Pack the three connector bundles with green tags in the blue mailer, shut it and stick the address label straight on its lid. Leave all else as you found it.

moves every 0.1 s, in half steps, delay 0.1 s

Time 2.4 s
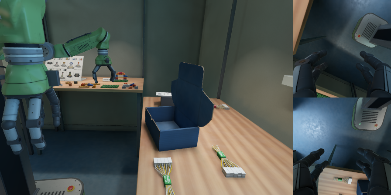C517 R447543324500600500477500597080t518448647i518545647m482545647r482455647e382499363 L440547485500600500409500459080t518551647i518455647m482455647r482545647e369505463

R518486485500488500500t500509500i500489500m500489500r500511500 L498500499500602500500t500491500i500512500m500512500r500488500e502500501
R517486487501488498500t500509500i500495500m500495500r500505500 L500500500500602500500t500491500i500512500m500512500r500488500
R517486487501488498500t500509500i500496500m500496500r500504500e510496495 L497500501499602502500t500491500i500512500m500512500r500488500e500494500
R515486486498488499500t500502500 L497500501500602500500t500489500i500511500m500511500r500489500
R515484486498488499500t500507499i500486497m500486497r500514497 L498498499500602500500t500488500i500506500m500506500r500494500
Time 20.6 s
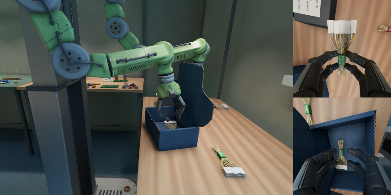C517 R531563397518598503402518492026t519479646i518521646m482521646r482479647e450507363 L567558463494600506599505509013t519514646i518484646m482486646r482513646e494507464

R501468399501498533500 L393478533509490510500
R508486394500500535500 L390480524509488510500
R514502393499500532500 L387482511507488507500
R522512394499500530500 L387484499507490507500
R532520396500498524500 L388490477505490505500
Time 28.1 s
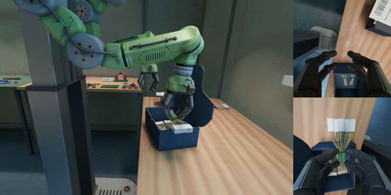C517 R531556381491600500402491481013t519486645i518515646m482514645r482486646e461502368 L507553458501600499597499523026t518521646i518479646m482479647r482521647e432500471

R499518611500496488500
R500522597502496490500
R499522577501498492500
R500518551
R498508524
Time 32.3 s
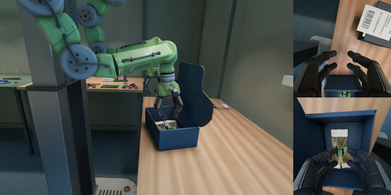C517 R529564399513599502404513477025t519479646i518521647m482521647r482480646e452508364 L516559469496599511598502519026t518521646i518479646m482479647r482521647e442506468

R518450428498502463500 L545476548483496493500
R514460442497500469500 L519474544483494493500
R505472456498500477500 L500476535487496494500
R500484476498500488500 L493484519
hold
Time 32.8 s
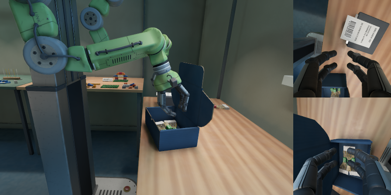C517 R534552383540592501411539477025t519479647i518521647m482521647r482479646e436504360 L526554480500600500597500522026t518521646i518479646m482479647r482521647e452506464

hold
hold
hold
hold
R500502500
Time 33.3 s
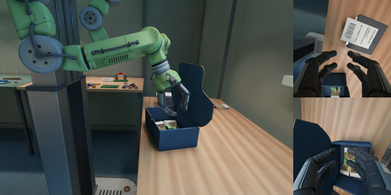C517 R534551382542591500412541477025t519479647i518521647m482521647r482479646e434504360 L525553481500600500597500522026t518521646i518479646m482479647r482521647e452506464

hold
R500502498
hold
hold
hold
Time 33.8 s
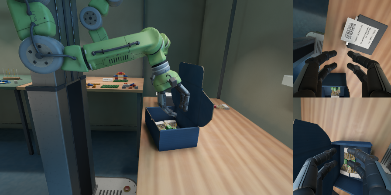C517 R534551382542591500412541477025t519479647i518521647m482521647r482479646e434504360 L525553481500600500597500522026t518521646i518479646m482479647r482521647e452506464

hold
Re500498500 Le502512500
hold
hold
hold
hold
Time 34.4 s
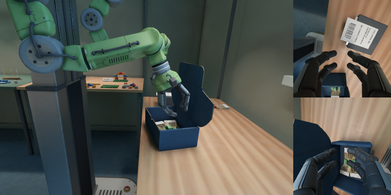C517 R534551382542591500412541477025t519479647i518521647m482521647r482479646e434504360 L525553481500600500597500522026t518521646i518479646m482479647r482521647e452508464

L500500500 B498498500
B490492500
B479482500
Le498508500 B468472500
B460464500
B455460500
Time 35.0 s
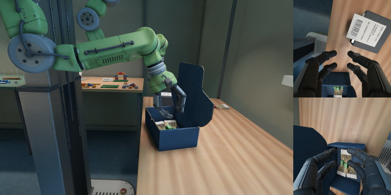C517 R527552377541591499411540477025t519479647i518521647m482521647r482479646e426504353 L519554475499600499597501522026t518521646i518479646m482479647r482521647e444508458

R495498495 B454460500
B457463500
B464468500
B473476500
B484486500
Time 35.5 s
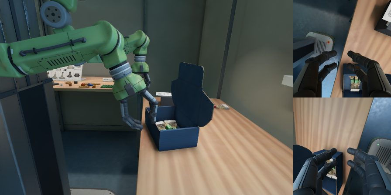C517 R502551355542591500412541477025t519479647i518521647m482521647r482479646e404504334 L494552454501600500597499522026t518521646i518479646m482479647r482521647e422508438

hold
hold
hold
hold
hold
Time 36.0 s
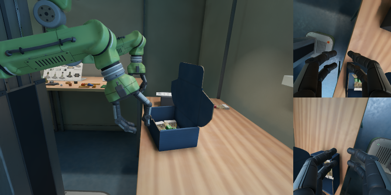C517 R500551353542591500412541477025t519479647i518521647m482521647r482479646e400504330 L491553452500600500597500522026t518521646i518479646m482479647r482521647e418508435

hold
hold
hold
hold
hold
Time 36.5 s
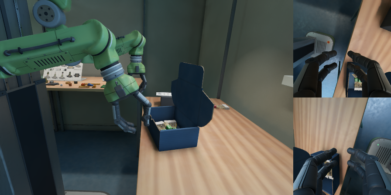C517 R499551352542591500412541477025t519479647i518521647m482521647r482479646e400504330 L491553451500600500597500522026t518521646i518479646m482479647r482521647e418508435

R521488508499500504500 L522498504499500504500
R542476513501500508500 L544494505498500510500
R570464520500500512500 L570488508498500514500
R589456525502500514500 L588484507495500515500
R599448527501502516500 L595470502498500512500
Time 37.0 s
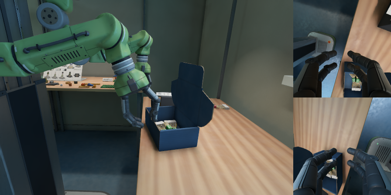C517 R507547355537593500410536477025t519479647i518521647m482521647r482479646e412505334 L499552452494600499597506522026t518521646i518479646m482479647r482521647e429506437

R597444527501502516500 L588454495499500506500
R593440528501500516500 L568436483500502498500
R587440525502500514500 L551422474502500490500
R587442525502500514500 L549418476502500488500
R591448528501500516500 L556424481502500490500
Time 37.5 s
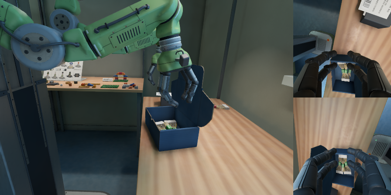C517 R533533363523597501405523478025t519479647i518521647m482521647r482479646e447498344 L520539450491600498597510522026t518521646i518479646m482479647r482521647e451495440

R598464531501500520500 L569438485502500490500
R598482533500500522500 L575456488502500490500
R576498529499500520500 L566484493501500492500
R545506522497500516500 L547506496
R514508511498498510500 L521510497501498496500
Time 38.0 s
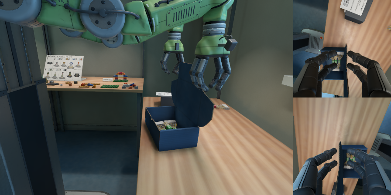C517 R556526370504600500403504478025t519479647i518521647m482521647r482479646e480480352 L538526446498600500598502522026t518521646i518479646m482479647r482521647e465487440

hold
L492496499500500498500
hold
hold
hold
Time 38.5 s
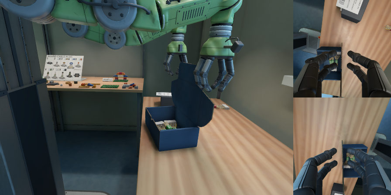C517 R557527372500600500403500477025t519479647i518521647m482521647r482479646e484477353 L540527446500600500597500522026t518521646i518479646m482479647r482521647e467489440

hold
L498498498
L496498497
hold
hold
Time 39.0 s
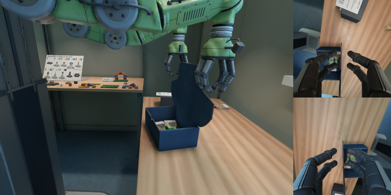C517 R558527372500600500403500477025t519479647i518521647m482521647r482479646e484477353 L541527446500600500597500522026t518521646i518479646m482479647r482521647e468489440

hold
hold
R496512501 L499512494
R493526505500502500500 L498526489e499508496
R493540507 L498538489
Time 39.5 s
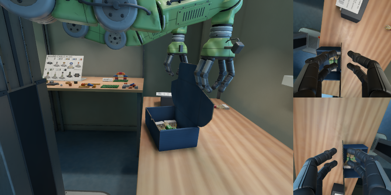C517 R558528372500600500403500477025t519479647i518521647m482521647r482479646e484477353 L541528446500600500597500522026t518521646i518479646m482479647r482521647e468489440

R495544505 L497544491
R495544503 L499542492
R497534504 L501534494
R497520504 L499520496
hold
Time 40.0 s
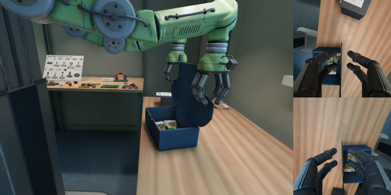C517 R557539373499600500402499478025t519479647i518521647m482521647r482479646e483482354 L541539444499600500597501522026t518521646i518479646m482479647r482521647e466494439

hold
hold
hold
hold
R496496497 L496498497
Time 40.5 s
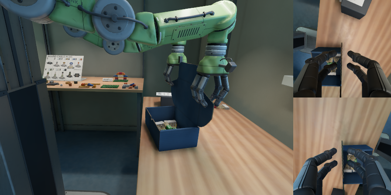C517 R557540374500600500402500478025t519479647i518521647m482521647r482479646e483483354 L541540443500600500597500522026t518521646i518479646m482479647r482521647e466495439

hold
L496496499
L496496499
hold
Rt500504500i500497500m500497500r500502500 Lt500498500i500502500m500503500r500497500
Rt500506500i500495500m500495500r500505500 Lt500496500i500504500m500505500r500495500
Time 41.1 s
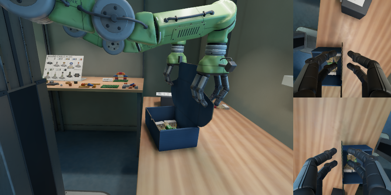C517 R557539373500600500402500478025t519479647i518521647m482521647r482479646e482483354 L541539443500600500597500522026t518521646i518479646m482479647r482521647e466494439

Rt500506500i500495500 Lt500496500m500505500r500495500
Rt500506500i500495500m500495500r500505500 Lt500496500i500504500m500505500r500495500
Rt500506500i500495500m500495500r500505500 Lt500496500i500504500m500505500r500495500
Rt500506500i500495500m500495500r500505500 Lt500496500i500504500m500505500r500495500
Rt500506500i500494500m500495500r500505500 Lt500496500i500504500m500505500r500495500
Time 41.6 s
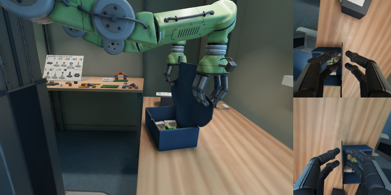C517 R557539373500600500402500478009t519489647i518514647m482515647r482486646e482483354 L541539443500600500597500522015t518515646i518484646m482486647r482515647e466494439

Rt500505500i500494500m500495500r500505500 Lt500496500i500504500m500505500r500495500
Ri500494500m500495500r500505500 Lt500496500i500504500m500505500r500494500
Rt500501499i500499499m500495500r500505500 Lt500496500i500504500m500505500r500494500
Rt500503499i500497499m500498500r500501500 Lt500496500i500504500m500501499r500498499
Rt500509496i500488495m500491496r500508496 Lt500495500i500504500m500500499r500500499
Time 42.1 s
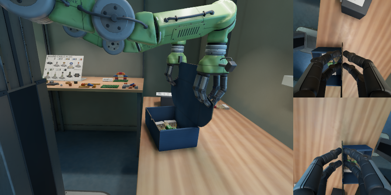C517 R557539373500600500402500478000t519493648i518509648m482509647r482492647e482483354 L541539443500600500597500522003t518509646i518490646m482492647r482508647e466494439

Rt500515493i500480490m500483491r500516491 Lt500501500i500502500r500500499
Rt500518490i500475486m500477487r500521488 Lt500495497i500508496m500511496r500489496
Lt500489494i500517491m500520491r500481491
Ri500476487 Lt500484492i500522488m500525487r500476487
Rm500479488 L496498499500498500500
R494496497500508498500 L494498499500492500500i500520489m500523488
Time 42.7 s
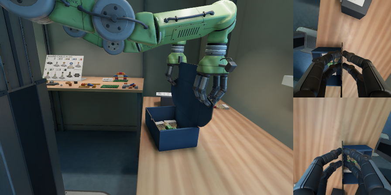C517 R557540373500600500402499478000t519495647i518508647m482507646r482494646e482483354 L541540443500600500597500522000t518506646i518493646m482493646r482506646e466494439

R490498496500518498500 L490498496500482500500
R486498498500530500500 L489498496500472498500
R484498497502536500500 L487498494500464498500
R484498497502538500500 L485498493500462500500
R486498500500540500500 L485498491500462500500
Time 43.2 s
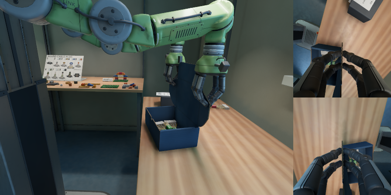C517 R555539373500600500400500496000t519495647i518508647m482507646r482494645e480485353 L539539443500600500592500540000t518506646i518493646m482493646r482506646e463494439

R486498502500540500500 L487498492500460500500
R486498502500540500500 L489500492500460500500
R485498504500538500500 L490498490500460500500
R485498504500538500500 L490498490500460500500
R485498504502540500500 L490498488500462500500
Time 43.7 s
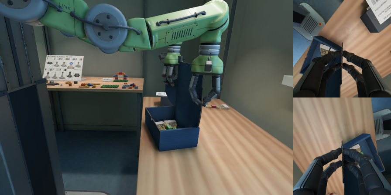C517 R552540374500600499405500531000t519495647i518508647m482508646r482494645e478488353 L536539441500600500572500569000t518506646i518493646m482493647r482506646e460493438

R487498506502540500500 L490498488500462500500
R487498506500540500500 L490498488500460500500
R487498506500538500500 L492498487500460500500
R488498508500538498500 L494498487500462500500
R488498508500538500500 L494498487500462500500
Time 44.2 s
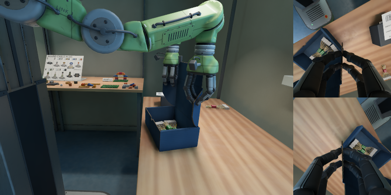C517 R549540375500600500422500562000t519495647i518508647m482508646r482494645e476490353 L534539438501600500543500590000t518506646i518493646m482493646r482506646e458492437

R490498510502540500500 L494500487500462500500
R490498510502540500500 L494498485500462500500
R490498509500538498500m500478488r500519490 L494498485500460500500
R490498509500538498500 L494498485498460500500
R488500510503538496500 L494500485498462498500
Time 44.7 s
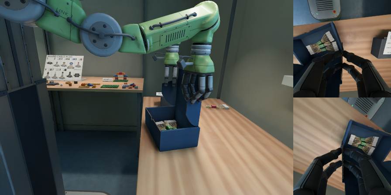C517 R547540378500600500448500586000t519495647i518508647m482507646r482494645e474492354 L533539435501600500509499600000t518506646i518493646m482493646r482506646e457490436

R484500509503538492500 L491502484501464494500
R479502507504536489500 L485504483502464486500
R475506504505532483500 L479506482501468480500
R467510501508524475500 L470512485502476474500
R462514498512516467500 L464516486505482468500
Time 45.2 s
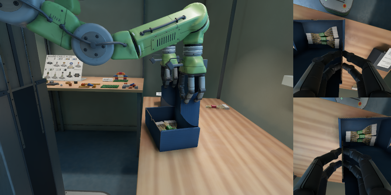C517 R543541380509600502479500598000t519495647i518508647m482507646r482494646e467498353 L531540432509600502477500597000t518506646i518493646m482493646r482506646e449492435

R460520495512510464500 L462520487506490465500
R461524493510506463500e443530480 L462524487506496463500e397542511
R463526492508502463500 L463528490509498461500
R465530492509500459500 L465532492509500461500
R467532492509500459500 L467534492509500461500
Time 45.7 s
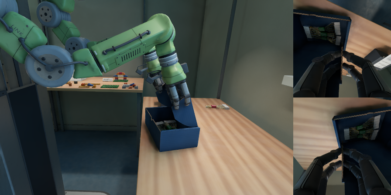C517 R535546379538592508487496599000t519495647i518508647m482507646r482494646e443511345 L523545429539592509468504595000t518506646i518493645m482493646r482506646e424501437

R470534495509500461500 L468536495511500461500
R472536495509500461500 L472538495511500461500
R475538494509500459500 L474540496511502461500
R479540494509500459500 L478542496509502461500
R482540497509500461500 L480542497508502463500
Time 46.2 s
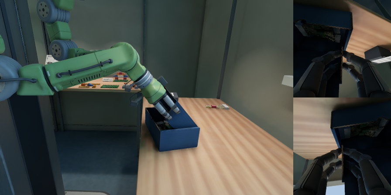C517 R528554377567572515486493599000t519495647i518508647m482507646r482494646e417516334 L517554427568572516470507595000t518506646i518493645m482493647r482506646e403504447

R486534498508500467500 L486536498507500469500
R490528498506498475500 L490530496506500475500
R494518499 L494518497
R498508500501500494500
R500500500
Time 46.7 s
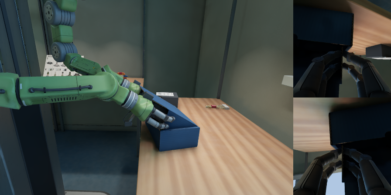C517 R525561377583553519483491598000t519495647i518508647m482507646r482494646e407516328 L514561427583552519472509596000t518506646i518493645m482493647r482506646e400506454

hold
Rt500513494i500482491m500484492r500515492 Lt500489495i500515493m500518492r500482491
R500498500t500504498i500493498m500494498r500505498 L498500500t500496498i500505498m500506497r500494497
R498498500t500499500i500501500m500501500r500499500 Lt500501500i500499500m500499500r500501500
R496498499t500499500i500501500m500501500r500499500 L496498499t500501500i500499500m500499500r500501500
Rt500499499i500502499m500502499r500499499 Lt500501500i500498500m500499500r500501500
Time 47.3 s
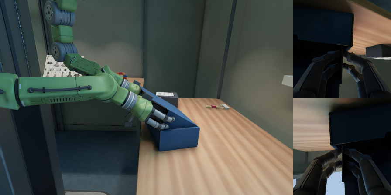C517 R525561377583552519483491598000t519493647i518508647m482508647r482492646e407516328 L513561427583552519472509596000t518508646i518492646m482492647r482507647e400506455

R496498499t500499499i500502499m500502499r500499499 L496498497500500498500t500501500i500498500m500498500r500502500
R492496499t500494499i500505500m500506500r500495500 L492494497t500505499i500494500m500494499r500506500
R487492496t500489499i500509500m500510500r500491500 L477484494t500509499i500492500m500491499r500509500
R479488494t500492500i500507500m500507501r500491500 L463476494m500493500r500508500
R469480493i500504500r500494500 L452472506500492500500t500504501i500496501r500505500
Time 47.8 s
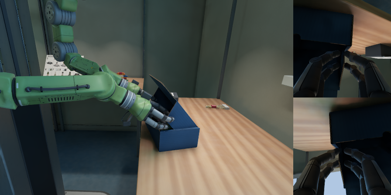C517 R523560376583552519484491598012t519486646i518514646m482514646r482485646e405515326 L511559426583552519472509596012t518514646i518486646m482486646r482513647e399505457

R463476492r500499500 L450474520500482500500
R467478492r500501500e484490485 L459484538500474500500e505498531
R475484494 L469494550500468500500
R487492496 L475500555500464500500
L475500553500464500500
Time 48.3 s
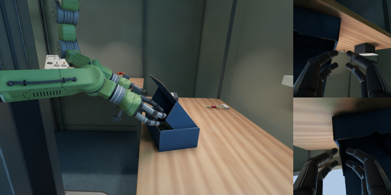C517 R515555374583552519484491598020t519482647i518518646m482518647r482481646e399512321 L500555433579552532457509590020t518518647i518482647m482482647r482518647e399502466

L478500545500470500500
L482500535502476500500
L491500519
L497500506
hold
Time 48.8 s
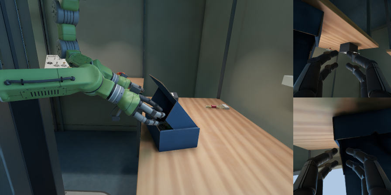C517 R515555374583552519483491598020t519482647i518518646m482518647r482481646e399512321 L494555444570552550438509578020t518518647i518482647m482482647r482518647e399502466

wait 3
R502500500 L502502500
hold
R500500500
hold
hold
R497492518492498501500t500503500i500498500m500497500r500502500 L521512510501504506500
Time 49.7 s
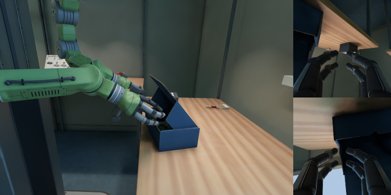C517 R515555374583552519483491598020t519482647i518518646m482518647r482481646e399512321 L495555444569552550438509578020t518518647i518482647m482482647r482518647e399503465

R496484536482496501500t500505500i500496500m500495500r500504500 L543526521502508512500
R496476550473490502500i500496500m500495500 L566540531505512519500
R493476554467486503500t500505500i500495500m500495500r500504500 L581550538506516523500
R491478551467482505500t500505500i500496500m500495500r500504500 L592552542506520523500
R490482545467478505500t500505500i500495500m500495500r500504500 L599550541506524523500
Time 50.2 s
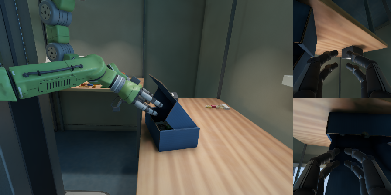C517 R513550385582556514476511596008t519488647i518513646m482512647r482486646e408514321 L509565451566560546445497583020t518518647i518482647m482482647r482518647e397507450

R489484539469476505500t500505500i500495500m500495500r500504500 L599544537506526523500
R484486534469476505500t500505500i500495500m500495500r500504500 L598538535506530523500
R481488527468474507500i500495500m500496500r500504500 L589528527504532523500
R480486523470474507500r500504500 L580516520502534523500
R478484521471474505500r500505500 L565502509503534521500
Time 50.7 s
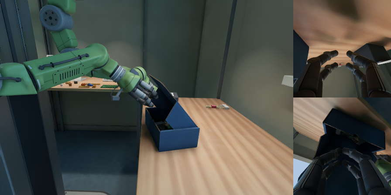C517 R510547394576564514455536582000t519494647i518508647m482506647r482491647e415514324 L534575459562571533470483594020t518518647i518482647m482482647r482518647e418512437

R477482518471474505500t500503499i500495498m500495498r500503499 L553494501503536519500
R477480514471474505500t500505498i500493497m500493497r500505498 L543486495503536517500
R478476512471474505500 L536482490503538517500
R478472510471472505500 L529476485501538516500
R480468509471472505500 L524474480501536516500
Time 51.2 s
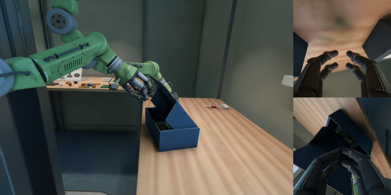C517 R504542398569571513436552557000t519494647i518507647m482505647r482492647e418513327 L547573458557580515504478598020t518518647i518482647m482482647r482518647e434511438

R485464506473472504500 L518472477504536515500
R487462504473472504500 L515472474504538515500
R492458501473470504500i500494497 L513468472504538513500
R498456500473470502500 L511470469504538513500
R507454495475470502500e514492523 L510470467504538513500
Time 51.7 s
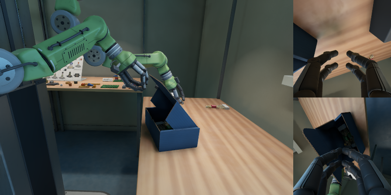C517 R501532399563577512423559524000t519494647i518507647m482505647r482492647e421511331 L551567451549587500539478590020t518518647i518482647m482482647r482518647e443508439

R512454492477468502500r500504498e514494525 L510470465504538513500
R520456489477468502500t500504498m500495497 L508474463504536513500
R527462486478468500500i500495498 L511474461504536513500
R527472486482474501500t500503498r500504498 L511478459506538513500
R522482488486480500500 L511480459506538511500
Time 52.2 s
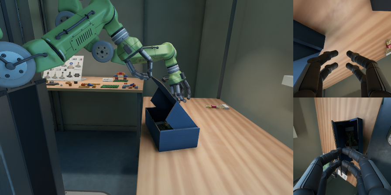C517 R506522397558580513420560490000t519495647i518507647m482505646r482492647e425509337 L554560441537592489569481570020t518518647i518482647m482482647r482518647e453503440

R512490492 L513482458506538511500
R503496496496496499500 L514484456506538513500
L516486454506538513500
L516490452506536511500
Rr500503498 L519490450508536512500
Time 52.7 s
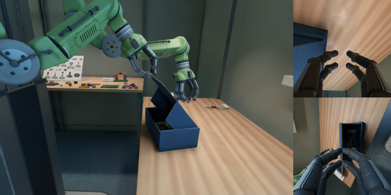C517 R509520396557581513421559481000t519494647i518507647m482505646r482492646e426507339 L558556430521596485590487541020t518518647i518482647m482482647r482518647e465498438

L519490450508536512500
Rm500496498 L516490456506530511500
Rt500503498 L512492466503522509500
Ri500496498 L505494481501512504500
hold
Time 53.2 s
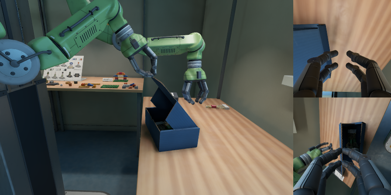C517 R509520396557581513421559481000t519494646i518507647m482504646r482492646e426507339 L562555419508599486599494516020t518518647i518482647m482482647r482518647e479490433

Rt500503499
hold
hold
hold
L498498500
Rt500502498
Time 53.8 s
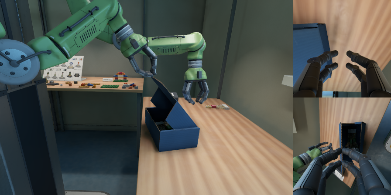C517 R509520396557581513421559481000t519494646i518507647m482504646r482492646e426507339 L562555419508599486599494515020t518518647i518482647m482482647r482518647e479490433

hold
hold
hold
R506508503 L497514491
R513516504 L497530483
R512512502 L496542477
